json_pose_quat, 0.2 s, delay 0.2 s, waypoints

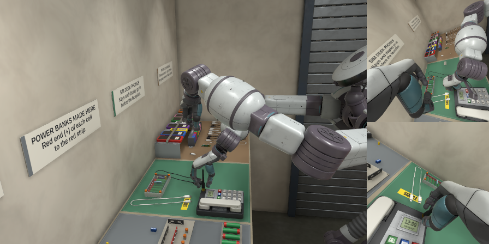R 780 127 69, -1 -2 -100, 99 -13 -1, 21, tips 21 37 153, 34 78 155, 9 79 154. L 800 249 382, 0 0 -100, -50 87 0, 10, tips 24 -37 133, 26 -80 136, 9 -55 93. Base. Camera 599 1330 773, 20 -93 -31, -98 -20 -4
{"right": {"position": [0.780, 0.127, 0.069], "rotation": [0.004, 0.752, 0.659, -0.013], "gripper": 0.021, "thumb": [0.021, 0.037, 0.153], "index": [0.034, 0.078, 0.155], "middle": [0.009, 0.079, 0.154]}, "left": {"position": [0.800, 0.249, 0.382], "rotation": [0.000, -0.258, 0.966, 0.000], "gripper": 0.010, "thumb": [0.024, -0.037, 0.133], "index": [0.026, -0.080, 0.136], "middle": [0.009, -0.055, 0.093]}, "base": [0.000, 0.000, 0.000]}

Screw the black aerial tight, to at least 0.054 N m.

{"right": {"position": [0.780, 0.125, 0.069], "rotation": [-0.001, 0.460, 0.888, -0.003], "index": [0.034, 0.079, 0.154]}, "left": {"position": [0.799, 0.247, 0.383], "rotation": [0.000, -0.258, 0.966, 0.001], "index": [0.026, -0.080, 0.135], "middle": [0.009, -0.054, 0.092]}}
